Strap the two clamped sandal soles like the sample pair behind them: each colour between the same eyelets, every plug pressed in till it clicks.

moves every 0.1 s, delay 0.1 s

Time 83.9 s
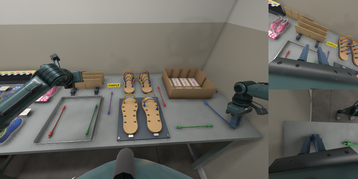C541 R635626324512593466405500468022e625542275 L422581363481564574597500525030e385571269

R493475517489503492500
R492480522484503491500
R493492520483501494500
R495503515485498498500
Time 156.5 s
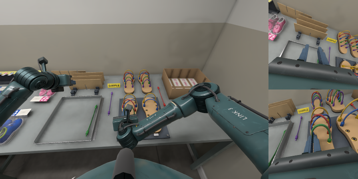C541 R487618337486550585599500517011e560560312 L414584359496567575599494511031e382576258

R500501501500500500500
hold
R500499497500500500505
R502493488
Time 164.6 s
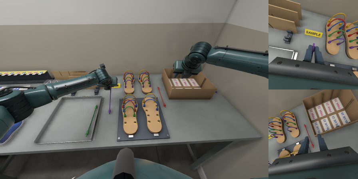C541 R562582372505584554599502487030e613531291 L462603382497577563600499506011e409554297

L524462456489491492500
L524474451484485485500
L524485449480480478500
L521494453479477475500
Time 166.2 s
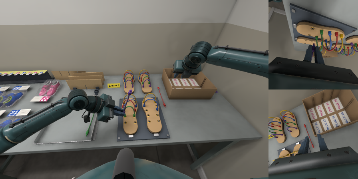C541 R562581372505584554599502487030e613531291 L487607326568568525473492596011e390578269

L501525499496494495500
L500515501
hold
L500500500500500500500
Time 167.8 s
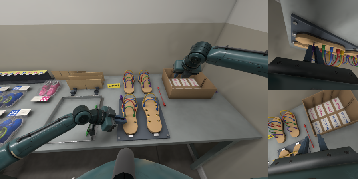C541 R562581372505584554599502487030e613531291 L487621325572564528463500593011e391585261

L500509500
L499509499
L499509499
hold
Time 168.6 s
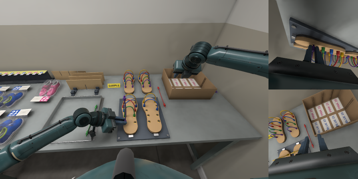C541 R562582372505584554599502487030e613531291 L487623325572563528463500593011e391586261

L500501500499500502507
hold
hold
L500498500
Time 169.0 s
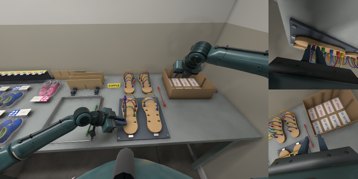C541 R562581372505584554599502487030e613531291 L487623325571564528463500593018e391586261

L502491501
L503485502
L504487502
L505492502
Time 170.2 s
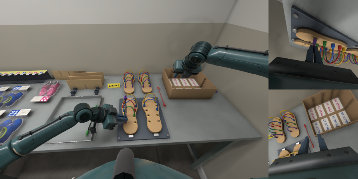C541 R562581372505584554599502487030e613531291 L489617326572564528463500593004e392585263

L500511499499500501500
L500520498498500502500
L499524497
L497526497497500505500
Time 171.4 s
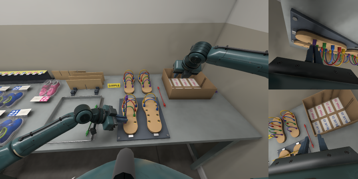C541 R562581372505584554599502487030e613531291 L489619326572564528463500593004e392585263

hold
hold
hold
L500502501500500500511
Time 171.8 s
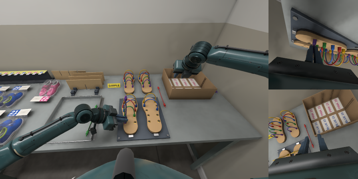C541 R562581372505584554599502487030e613531291 L489619326572564528463500593004e392585263

hold
hold
L501500500
L500500499500500500506
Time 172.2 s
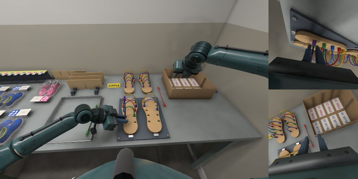C541 R562581372505584554599502487030e613531291 L489619326572564528463500593015e392586263

L495495497
L487488495
L484477493505498495500
L485466492512494488500
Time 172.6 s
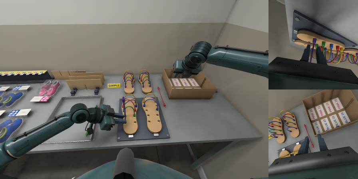C541 R562581372505584554599502487030e613531290 L485614324573561531462499592021e387583259

L489462491518490482500
L493464491522487477509
L497469492523486474500
L498472493523486472500
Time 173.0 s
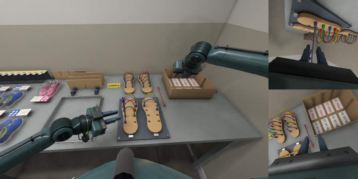C541 R562581372505584554599502487030e613531291 L481598321578523558444487582030e382585239

L498475493522485472500
L498479494521485472500
L499481495519486473500
L501482497517488475500
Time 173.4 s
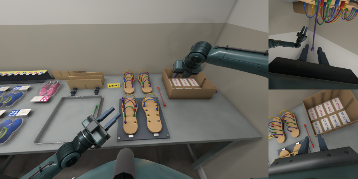C541 R562581372505584554599502487030e613531291 L481589318566477572425490566030e391595226

L502482499513491481500
L503483501508495488500
L502488502503498494500
L501495501501499498500
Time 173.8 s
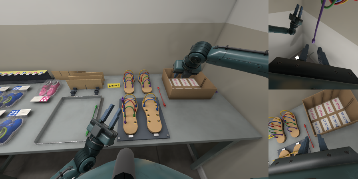C541 R562581372505584554599502487030e613531291 L482581318548450572417500555030e404605224

hold
hold
hold
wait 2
L507500510498500500500
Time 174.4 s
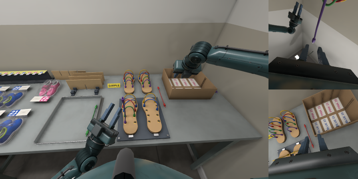C541 R562581372505584554599502487030e613531291 L482581318548450572417500555030e405605224

L514501519496500500500
L515501522496500501500
L513501519497500501470
L508500511
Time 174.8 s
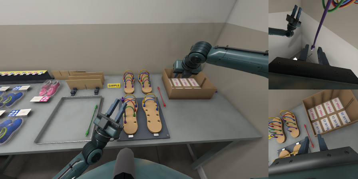C541 R562581372505584554599502487030e613531291 L488581326548454575417502555030e412609229

hold
hold
hold
hold
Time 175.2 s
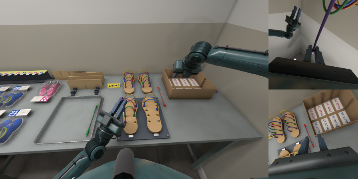C541 R562581372505584554599502487030e613531291 L489581327548454575417502555011e413609230

L500500500500500501500
L504501500501499508500
L508503501502498516500
L512506501503497525500
L515508501504496532500
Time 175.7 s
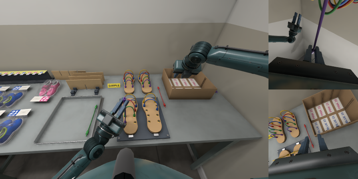C541 R562581372505584554599502487030e613531291 L492582328556464575417481553011e414610229

L516508500505496536500
L517508500505496538500
L517508500505496539500e523507500
L516509499506496539500e523506505
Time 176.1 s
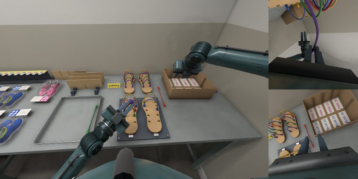C541 R562581372505584554599502487030e613531291 L500586328564493576439434545011e422612228

L516511498506497539500e519505511
L515513498506498539500e517503516
L514514497506499539500
L512515497507499538500
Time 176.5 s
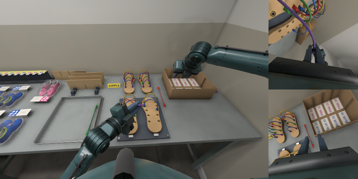C541 R562582372505584554599502487030e613531291 L506591327557522579487407535011e429614235

L510516496507500538500
L509518495507501539500
L507519494508502539500
L505520494508503538500e508498518
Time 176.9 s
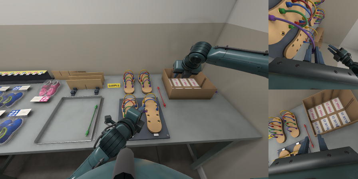C541 R562582372505584554599502487030e613531291 L510599324539541582543413523011e433613244

L502520493508505538500e505497516
L499521491508506538500
L495521489508508537500
L491521488507510537500
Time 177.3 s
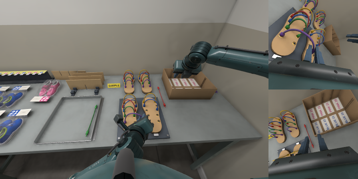C541 R562582372505584554599502487030e613531291 L510607320521548585586449507011e433611251

L487520488505511535500
L485517488504511530500
L486512490503510523500
L489508493501507516500
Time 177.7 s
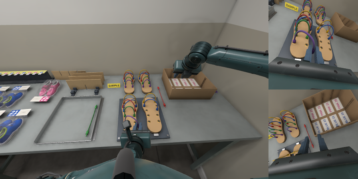C541 R562582372505584554599502487030e613531291 L503615315512549586599493490011e426609255

L494504497500504508500
hold
L500500500
hold
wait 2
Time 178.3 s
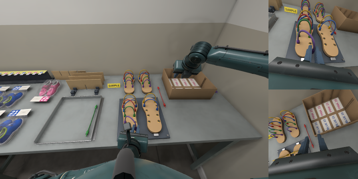C541 R562582372505584554599502487030e613531291 L502616315512550586599500486011e424608255

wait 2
L499500512
L498501524
L497502530
L497504528
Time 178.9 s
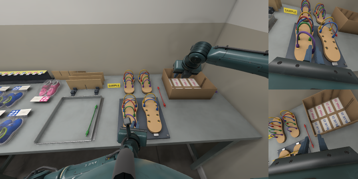C541 R562582372505584554599502487030e613531291 L501616323512550586599500486011e424606259

L498506518
L500507508
L500507503
L501507502
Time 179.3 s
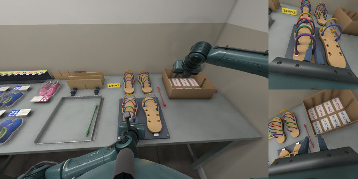C541 R562582372505584554599502487030e613531291 L501619328512550586599500486010e423606261

L500509500
L499510499
L499509499
L499506499
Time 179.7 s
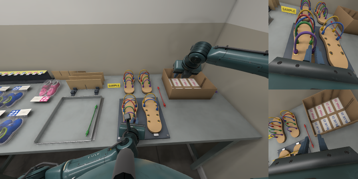C541 R562581372505584554599502487030e613531291 L501621329512549586599500486011e423606260

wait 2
L499503499
L500501500499500501510
L500500500499500501507
L500500500
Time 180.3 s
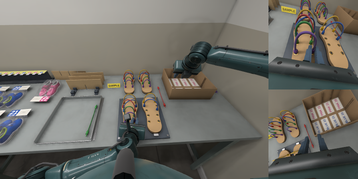C541 R562582372505584554599502487030e613531291 L501622328512549586599500486014e423606260

hold
L500499500
L500493499
L500487498
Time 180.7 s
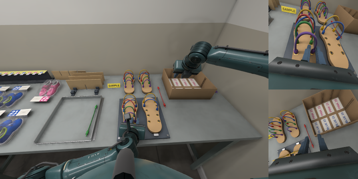C541 R562581372505584554599502487030e613531291 L501621328512550586599500486018e423606260

L501488498
L500492499
hold
hold
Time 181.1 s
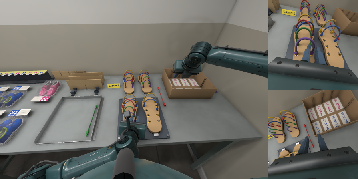C541 R562582372505584554599502487030e613531291 L501617328512550586599500486018e424605261

hold
L500500500500500500482
hold
hold
hold
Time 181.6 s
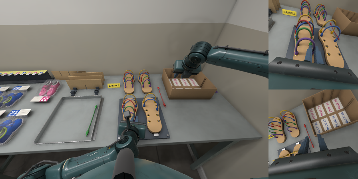C541 R562582372505584554599502487030e613531291 L501617328512550586599500486005e424605261

hold
hold
L500506500499499500500
L499516500498499500500
L499521499497500501500
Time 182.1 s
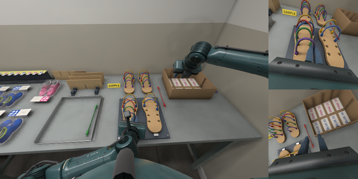C541 R562581372505584554599502487030e613531291 L501617328512550586599500487005e424606261

L498520500
L498520499
L498520498
L498520498494500502500
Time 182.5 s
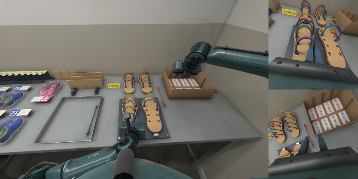C541 R562581372505584554599502487030e613531291 L501619329512548587599500486005e423606261

L498520497
L498515497
L500505499496500501500
L500500500498500501500
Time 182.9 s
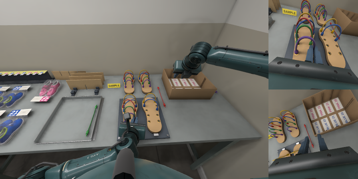C541 R562582372505584554599502487030e613531291 L501618328512549586599500486005e423606261

L500500500
L500501500499500500500
hold
hold
L500502499500500500511
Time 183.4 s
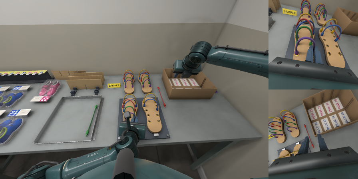C541 R562581372505584554599502487030e613531291 L501618328512550586599500487005e424606261

hold
hold
hold
R502506499501500501492 L500497495500500500506
